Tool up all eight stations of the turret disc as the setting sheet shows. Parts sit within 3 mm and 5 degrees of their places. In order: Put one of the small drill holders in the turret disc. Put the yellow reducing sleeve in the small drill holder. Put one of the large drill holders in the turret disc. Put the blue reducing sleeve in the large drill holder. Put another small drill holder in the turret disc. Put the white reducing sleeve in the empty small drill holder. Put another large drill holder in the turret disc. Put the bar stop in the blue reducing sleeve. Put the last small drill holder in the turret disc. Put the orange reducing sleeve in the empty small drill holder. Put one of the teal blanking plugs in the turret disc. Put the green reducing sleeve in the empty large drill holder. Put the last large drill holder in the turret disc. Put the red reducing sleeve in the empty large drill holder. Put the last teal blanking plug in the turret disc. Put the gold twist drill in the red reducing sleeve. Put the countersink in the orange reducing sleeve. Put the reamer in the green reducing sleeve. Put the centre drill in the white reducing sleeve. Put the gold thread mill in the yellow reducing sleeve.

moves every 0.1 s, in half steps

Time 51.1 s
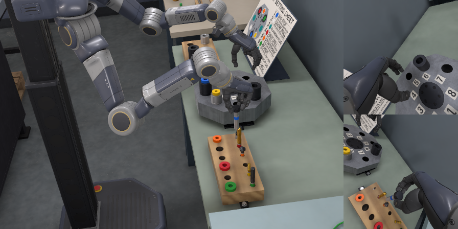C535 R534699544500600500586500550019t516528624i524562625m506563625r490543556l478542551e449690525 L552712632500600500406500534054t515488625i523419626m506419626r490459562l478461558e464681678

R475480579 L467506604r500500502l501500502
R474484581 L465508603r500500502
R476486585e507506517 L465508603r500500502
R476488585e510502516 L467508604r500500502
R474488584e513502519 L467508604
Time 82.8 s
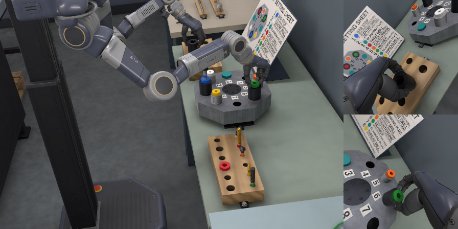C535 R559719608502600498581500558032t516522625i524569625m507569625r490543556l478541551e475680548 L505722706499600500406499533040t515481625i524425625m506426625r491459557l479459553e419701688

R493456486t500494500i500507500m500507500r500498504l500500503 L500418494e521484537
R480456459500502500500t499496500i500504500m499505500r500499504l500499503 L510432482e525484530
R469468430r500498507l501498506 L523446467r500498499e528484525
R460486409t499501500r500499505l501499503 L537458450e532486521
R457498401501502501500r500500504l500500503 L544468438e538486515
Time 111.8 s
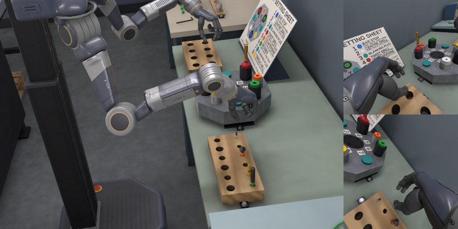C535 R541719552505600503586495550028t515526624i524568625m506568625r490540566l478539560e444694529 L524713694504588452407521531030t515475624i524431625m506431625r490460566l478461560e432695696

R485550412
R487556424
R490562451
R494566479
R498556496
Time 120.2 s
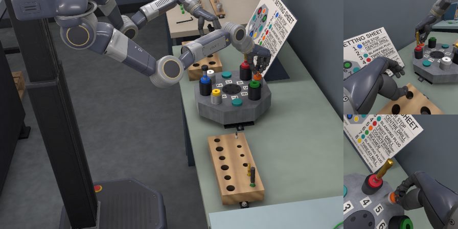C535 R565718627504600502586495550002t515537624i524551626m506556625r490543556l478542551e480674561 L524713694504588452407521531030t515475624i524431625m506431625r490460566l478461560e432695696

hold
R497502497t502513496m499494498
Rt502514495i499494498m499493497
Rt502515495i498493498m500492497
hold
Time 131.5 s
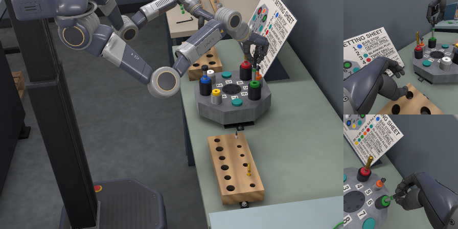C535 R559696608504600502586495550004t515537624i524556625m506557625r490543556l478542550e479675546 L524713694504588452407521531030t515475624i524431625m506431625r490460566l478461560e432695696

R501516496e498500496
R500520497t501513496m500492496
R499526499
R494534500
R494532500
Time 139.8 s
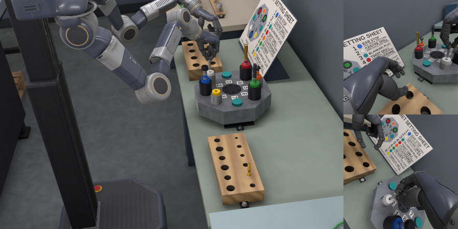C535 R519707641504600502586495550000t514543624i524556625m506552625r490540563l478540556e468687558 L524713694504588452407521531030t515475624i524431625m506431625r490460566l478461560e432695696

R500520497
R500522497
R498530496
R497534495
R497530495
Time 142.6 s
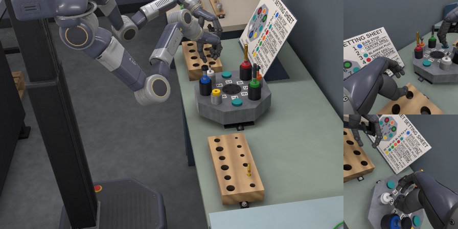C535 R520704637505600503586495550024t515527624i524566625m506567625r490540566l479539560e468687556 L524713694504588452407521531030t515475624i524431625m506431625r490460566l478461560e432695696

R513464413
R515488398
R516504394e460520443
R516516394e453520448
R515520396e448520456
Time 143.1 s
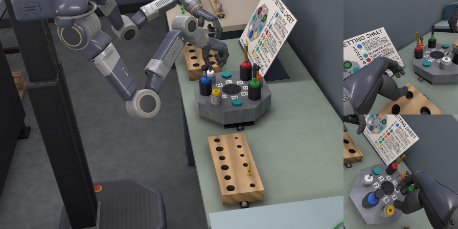C535 R524701611505600503586495550025t515527624i524566625m506567625r490540566l479539560e459692542 L524713694504588452407521531030t515475624i524431625m506431625r490460566l478461560e432695696

R516520397e448518465
R516522397e451514470
R516522397e456512474
R515520396e463508478
R515520396e470504479
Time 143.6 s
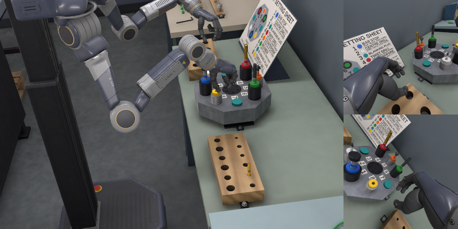C535 R528707582505600503586495550025t515527624i524566625m506567625r490540566l479539560e445696534 L524713694504588452407521531030t515475624i524431625m506431625r490460566l478461560e432695696

R516520397e476500479
R516520397
R516520397
R516520397
R516520397
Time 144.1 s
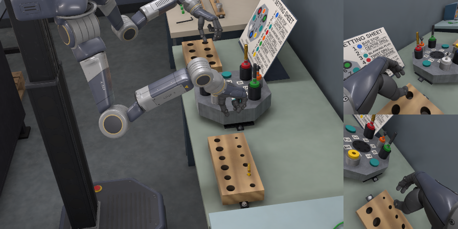C535 R533713554504600503586495550025t515527624i524566625m506567625r490540566l479539560e440695529 L524713694504588452407521531030t515475624i524431625m506431625r490460566l478461560e432695696

R516520397
R516522397
R515524398e509478465
R514526400
R514534403
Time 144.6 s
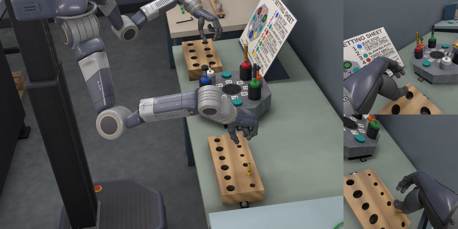C535 R538720525504600503586495550025t515527624i524566625m506567625r490540566l479539560e441691521 L524713694504588452407521531030t515475624i524431625m506431625r490460566l478461560e432695696

R513542416
R508552446
R503558476
R499550492
R499538499
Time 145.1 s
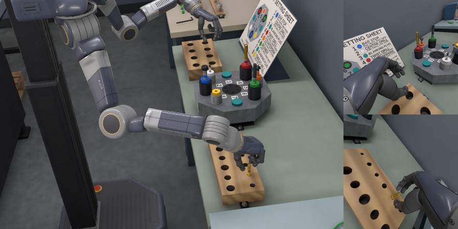C535 R540734512504600503586495550025t515527624i524566625m506567625r490540566l479539560e444688519 L524713693504588452407521531030t515475624i524431625m506431625r490460566l478461560e432695696

R499520501
hold
hold
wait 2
R497498503
hold
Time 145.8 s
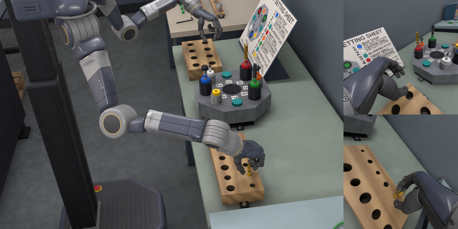C535 R540737512505600503586495550025t515527624i524566625m506567625r490540566l479539560e444689520 L524713693504588452407521531030t515475624i524431625m506431625r490460566l478461560e432695696

hold
hold
R499500499t500505500i500495500m500495500
hold
Rt500505500i500494500m500495500
Rt500504500i500494500m500495500
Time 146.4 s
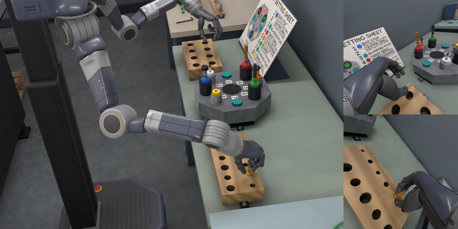C535 R540737512504600503586495550014t515532624i524560626m506561625r490540566l479539560e444689520 L524713693504588452407521531030t515475624i524431625m506431625r490460566l478461560e432695696

Rt500504500i500494500m500495500
Rt500504500i499494500m500495500
Rt500504500i499494500m500495500
Rt500504500i500495500m500495500
R497500500t500505500i500499499m500500499
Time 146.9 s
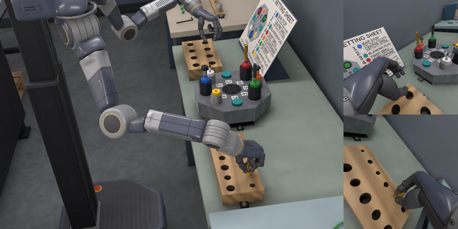C535 R540737512505600503586495550002t515537625i524553626m506555626r490540566l479539560e444689520 L524713694504588452407521531030t515475624i524431625m506431625r490460566l478461560e432695696

Rt500503499i499496499m500498499
Rt501506498i499495498m500496498r500500498l500500498
Rr500500497l500500497
Rt500506498i499495498m499494498
Rr500500497l501500497
Rr500500497
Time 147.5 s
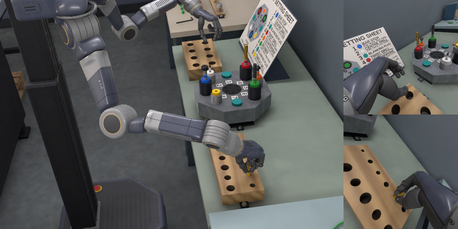C535 R540737512504600503586495550000t515539624i524551625m506554626r491540562l479539556e444689520 L524713694504588452407521531030t515475624i524431625m506431625r490460566l478461560e432695696

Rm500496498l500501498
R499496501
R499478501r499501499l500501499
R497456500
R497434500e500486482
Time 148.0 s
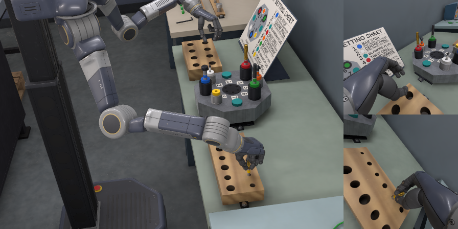C535 R540733512505600502586495550000t515539624i524551625m506554625r490541560l479540554e444689519 L524713693504588452407521531030t515475624i524431625m506431625r490460566l478461560e432695696

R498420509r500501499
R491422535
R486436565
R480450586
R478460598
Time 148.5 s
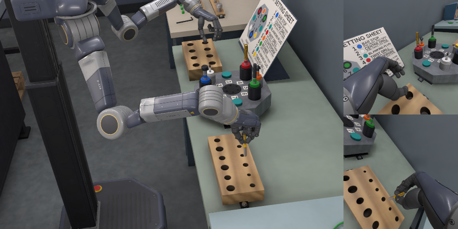C535 R538714524505600502586495550000t515539624i524551625m506554625r490541559l479540554e442689519 L524713693504588452407521531030t515475624i524431625m506431625r490460566l478461560e432695696

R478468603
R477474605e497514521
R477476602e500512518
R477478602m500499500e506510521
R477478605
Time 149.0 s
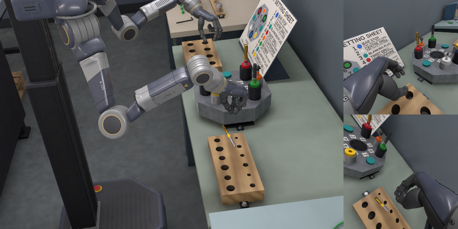C535 R532707553505600502586495550000t515541624i524550625m506551624r490541559l479540554e441694526 L524713694504588452407521531030t515475624i524431625m506431625r490460566l478461560e432695696

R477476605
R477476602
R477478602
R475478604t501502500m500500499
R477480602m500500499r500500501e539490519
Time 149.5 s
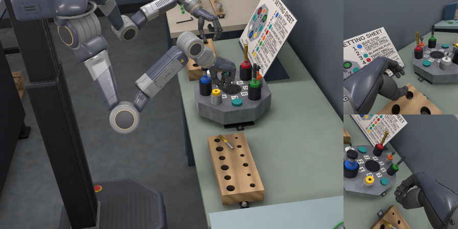C535 R526701582504600502586495550000t515541624i524550625m506551624r490541559l479540554e448694533 L524713694504588452407521531030t515475624i524431625m506431625r490460566l478461560e432695696

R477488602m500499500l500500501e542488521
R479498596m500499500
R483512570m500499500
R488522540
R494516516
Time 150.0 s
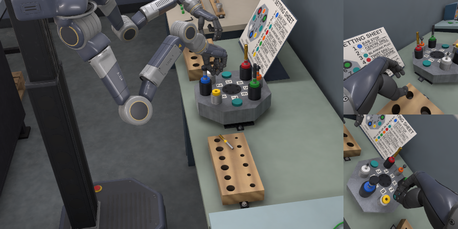C535 R522702604504600502586495550000t515541624i524550625m506551624r490541560l478540555e454693539 L524713694504588452407521531030t515475624i524431625m506431625r490460566l478461560e432695696

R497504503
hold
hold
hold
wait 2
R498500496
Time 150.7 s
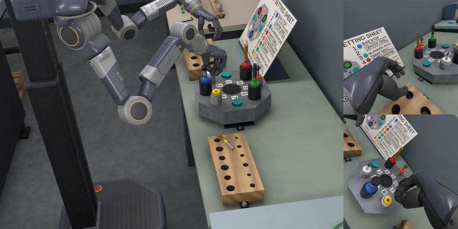C535 R522703605504600502586495550000t515541624i524550625m506551624r490541560l478540555e454694539 L524713694504588452407521531030t515475624i524431625m506431625r490460566l478461560e432695696

hold
hold
hold
R500508479t500501499i499500500m500501500r500500501
R502520456t500495500i500506501m500506501r500500502l500500502
R503532436500502500500t500489501i500513501m500512501r500498503
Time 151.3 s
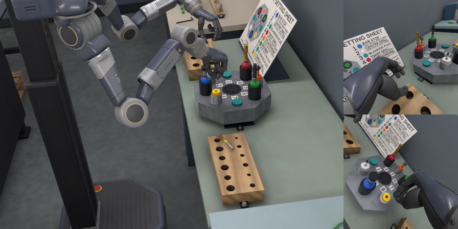C535 R522705600504600502586495550000t515540624i523552625m506553625r490541561l478540555e450695538 L524713694504588452407521531030t515475624i524431625m506431625r490460566l478461560e432695696

R504542420499504501500t500488501i501516501m500513501r500498504
R506546412497504503500i500510500r500499503l500500502e447516491
R506546412499504501500m500504500e453510490
R507548413499504501500r500501501e457510497
R507548413497504503500r500501501l500500501
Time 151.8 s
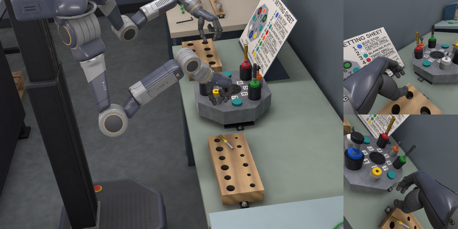C535 R524718577503600501588497547023t515528625i524566626m506566626r490540565l478540558e435700536 L524713694504588452407521531030t515475624i524431625m506431625r490460566l478461560e432695696

R507548413497504503500l501499502
R506552417500504503500
R503554430499504501500
R501550448
R501540469499502501500
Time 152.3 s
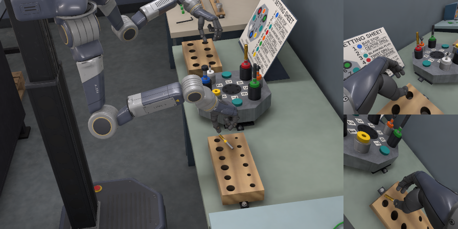C535 R526732557501600500590499544023t515528625i524566626m506566626r490540566l479539560e429702538 L524713694504588452407521531030t515475624i524431625m506431625r490460566l478461560e432695696

R499530486
R498516496
R499504499
hold
hold
R500508500
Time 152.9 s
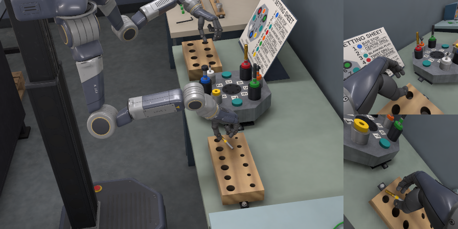C535 R526737555500600500590500544023t515528625i524566626m506566626r490540566l479539560e428702539 L524713694504588452407521531030t515475624i524431625m506431625r490460566l478461560e432695696

R500518500
R499522499500498500500
R499520499
R499512499
hold
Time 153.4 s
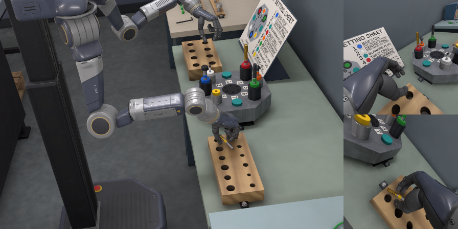C535 R526741555500600500590500544023t515528625i524566626m506566626r490540566l479539560e428702539 L524713694504588452407521531030t515475624i524431625m506431625r490460566l478461560e432695696

hold
hold
Rt500506500i500494500m500495500
hold
Rt500507500i500493500m500494500
Rt500507499i500493499m500494499
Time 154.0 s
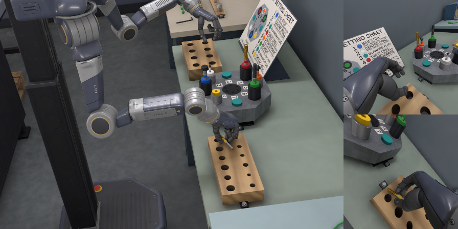C535 R526741555500600500590500544013t515532625i524559626m506560626r490540566l479539560e428702539 L524713694504588452407521531030t515475624i524431625m506431625r490460566l478461560e432695696

Rt500507499i500493499m500494499
Rt500507500i500494500m500495500
Rt500501499i500495500m500496500
Rt500504499i500499500m501500500
Rt501508497i499498498m500499498r500500499l500500499
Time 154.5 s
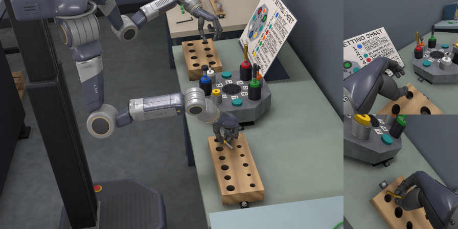C535 R526741555500600500590500544006t515534625i524553626m507555625r490540566l479539560e428702539 L524713694504588452407521531030t515475624i524431625m506431625r490460566l478461560e432695696

Rt501511497i499497498m500498498r500500497l500500497
hold
Rr500500497l501500497
Rr500500497
Rr500500497l500501498
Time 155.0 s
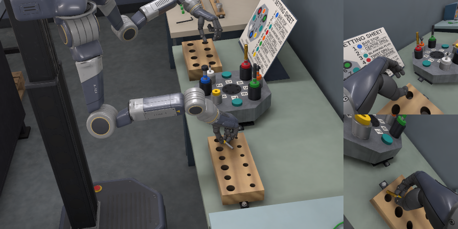C535 R526741555500600500590500544005t515535625i524553625m507555624r490540561l479539556e428702539 L524713694504588452407521531030t515475624i524431625m506431625r490460566l478461560e432695696

Rr500500497l500500498
hold
Rr500501498l500501498
hold
hold
Rr499501499
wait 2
R500500500
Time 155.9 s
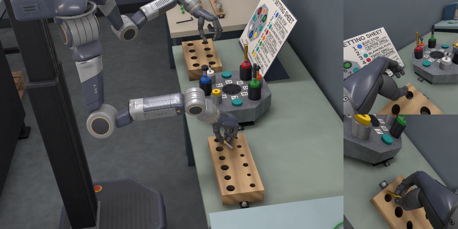C535 R526741555500600500590500544005t515535625i524553625m507555624r490542558l478541553e428702539 L524713694504588452407521531030t515475624i524431625m506431625r490460566l478461560e432695696

R500498500
R500496500
hold
R497496500
hold
